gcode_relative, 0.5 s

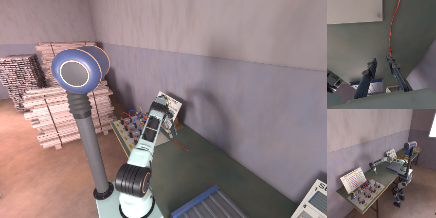R 485 397 129, 9 -45 -89, 98 20 -1, 36. Base. Camera -76 -413 818, 46 78 -43, 86 -51 -2

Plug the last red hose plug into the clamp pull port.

G91 G1 X32.4 Y-35.0 Z-43.2 A-16.0 B-3.2 C12.0 S35.7
